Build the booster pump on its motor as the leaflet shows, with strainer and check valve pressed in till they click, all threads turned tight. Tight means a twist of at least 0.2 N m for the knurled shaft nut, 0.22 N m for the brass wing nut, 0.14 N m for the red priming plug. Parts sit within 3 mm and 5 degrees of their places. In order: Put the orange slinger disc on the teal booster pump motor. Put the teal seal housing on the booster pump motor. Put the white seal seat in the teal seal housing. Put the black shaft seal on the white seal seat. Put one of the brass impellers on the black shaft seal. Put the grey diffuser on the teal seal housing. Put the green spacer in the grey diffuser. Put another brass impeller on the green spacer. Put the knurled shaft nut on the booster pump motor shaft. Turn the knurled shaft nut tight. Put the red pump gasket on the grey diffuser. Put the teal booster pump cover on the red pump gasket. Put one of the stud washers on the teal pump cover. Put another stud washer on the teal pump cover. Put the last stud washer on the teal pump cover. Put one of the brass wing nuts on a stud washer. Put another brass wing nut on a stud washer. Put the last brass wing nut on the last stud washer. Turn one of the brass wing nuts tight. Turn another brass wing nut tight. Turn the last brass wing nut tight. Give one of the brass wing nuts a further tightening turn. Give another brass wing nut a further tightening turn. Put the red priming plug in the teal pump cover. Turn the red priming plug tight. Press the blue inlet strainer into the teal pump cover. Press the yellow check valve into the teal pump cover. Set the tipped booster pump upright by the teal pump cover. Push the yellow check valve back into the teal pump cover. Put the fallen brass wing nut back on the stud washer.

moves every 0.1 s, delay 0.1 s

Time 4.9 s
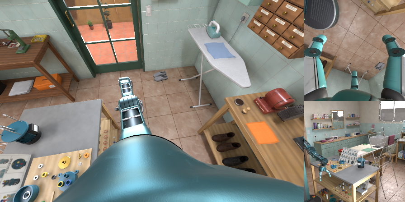C557 R459694351500600500481500598148t500416653i573542653m427542653e474611308 E489557

B557500499
B560500499
B563500500
B566500500
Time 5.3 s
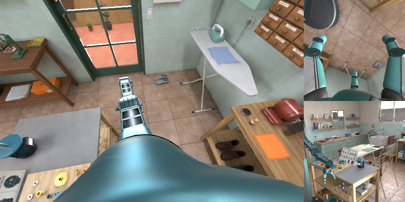C557 R459694351500600500481500598148t500416653i573542653m427542653e475611307 E489557

B568500500
B571500500
B573500500
B575500500
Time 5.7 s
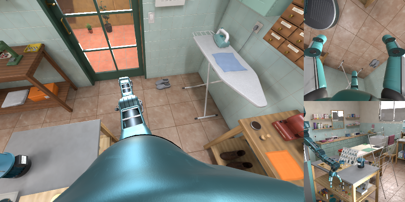C557 R459694351500600500481500598148t500416653i573542653m427542653e475611306 E489557

B575500500
B576500500
B576500499
B576500499
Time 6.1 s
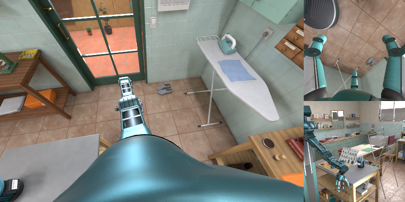C557 R459694350500600500481500598148t500416653i573542653m427542653e475611306 E489557

B575500500
B575500500
B573500500
B571500500
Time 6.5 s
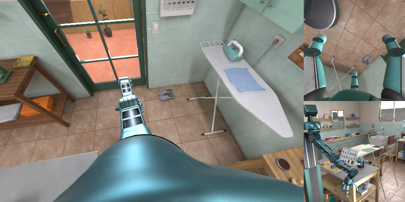C557 R459694350500600500481500598148t500416653i573542653m427542653e475611306 E489557

B569500500
B567500500
B564500500
B560500500
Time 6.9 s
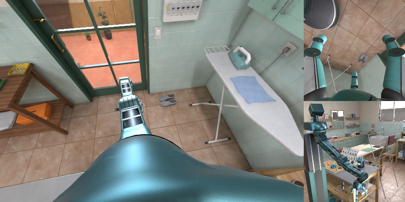C557 R459694350500600500481500598148t500416653i573542653m427542653e475611306 E489557

B557500499
B553500499
B549500500
B544500500
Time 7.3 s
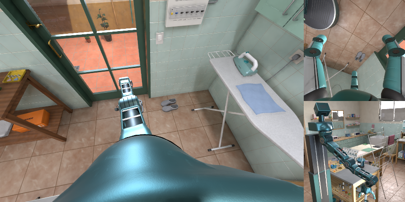C557 R459694350500600500481500598148t500416653i573542653m427542653e475611307 E489557

B540500500
B535500500
B530500500
B525500500
